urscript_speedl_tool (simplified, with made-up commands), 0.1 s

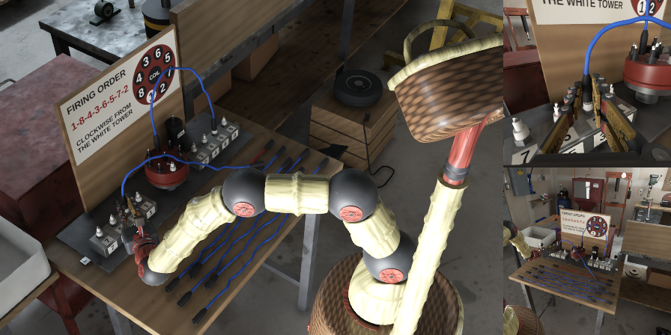R -376 1335 1203, -42 6 90, 91 1 42, 16. Base. Camera 1440, 0 70 71, 100 0 0

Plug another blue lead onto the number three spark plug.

speedl(in_tool([-0.009, -0.001, 0.001, 0.05, -0.07, 0.00]), a=5)
rq_move(255)
set_base([0.000, 0.000, 0.00])
